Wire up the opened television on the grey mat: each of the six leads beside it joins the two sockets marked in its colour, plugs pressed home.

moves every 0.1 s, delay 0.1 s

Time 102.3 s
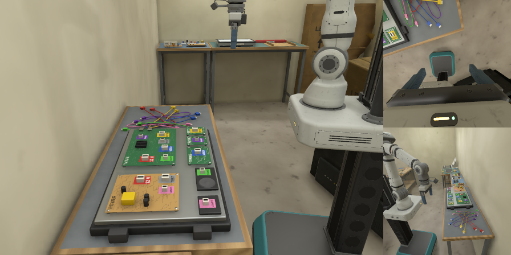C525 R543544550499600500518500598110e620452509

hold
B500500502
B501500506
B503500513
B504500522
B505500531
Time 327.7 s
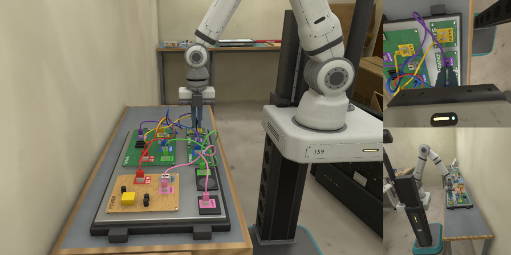C525 R503596460500600500600500503006e557462459

R499509500
R500509500
R500508500
R500507500
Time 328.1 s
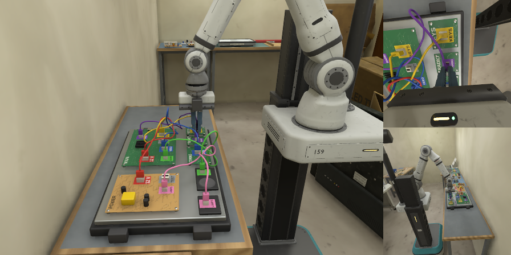C525 R503600460500600500600500503006e554464459

R500508500
R500511500
R500512500
R500514500
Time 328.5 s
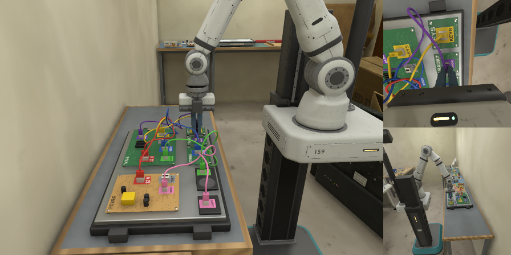C525 R503601460499600500600501503006e552464459

R500515500
R500516500
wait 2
R500510500500499499514
R500504500500499499518
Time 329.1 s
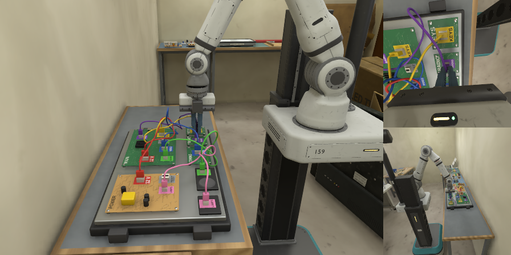C525 R503601460499600500600501503006e552464459

R500497500
R500490500500500500525
R500479500
R500471500500500500523
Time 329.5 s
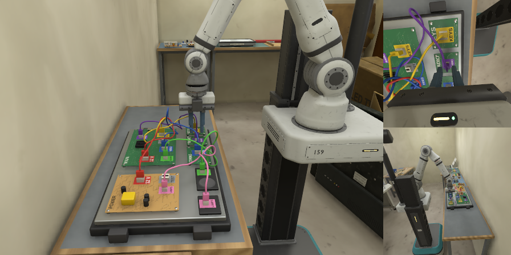C525 R503599460500600500600500504027e554464459

R499463500
R499457500500500500529
R501453500
R500452500500500500521
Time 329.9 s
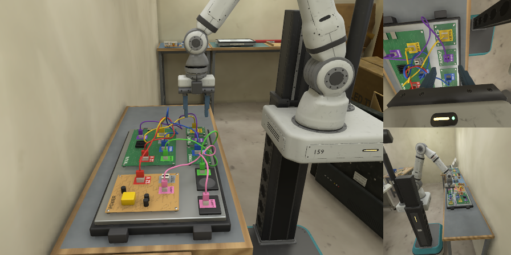C525 R503584460500600500600500504059e567458459

R500456500
R500463500
R500472500
R499480500
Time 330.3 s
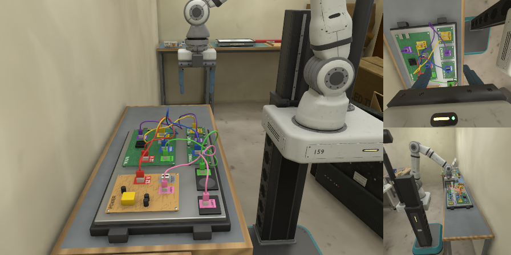C525 R503565460499600500600501504080e580454459

R499490500
R500497500
hold
hold
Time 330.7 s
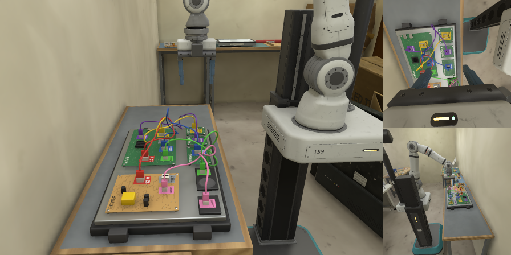C525 R503559460500600500600500504080e583453459

hold
hold
hold
hold
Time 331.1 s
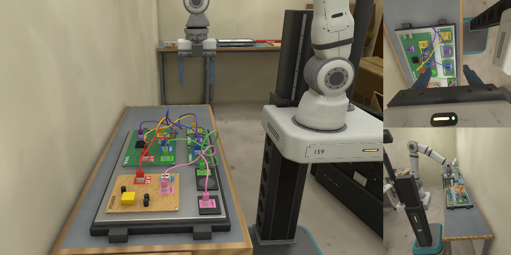C525 R503559460500600500600500504080e583453459

hold
hold
hold
hold
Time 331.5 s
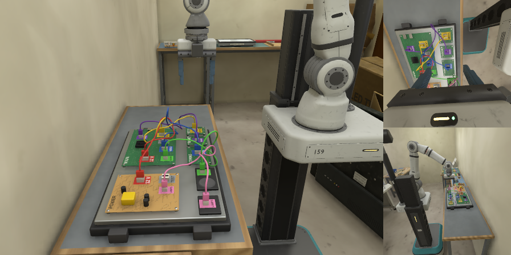C525 R503559460500600500600500504080e583453459

done
